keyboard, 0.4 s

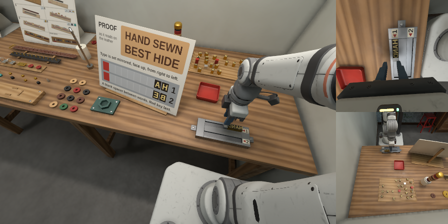R 228 477 295, 1 100 0, -20 0 -98, 26. Base. Camera 541, 0 83 56, 100 0 0

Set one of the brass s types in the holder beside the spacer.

> r2 w97 q10 l2
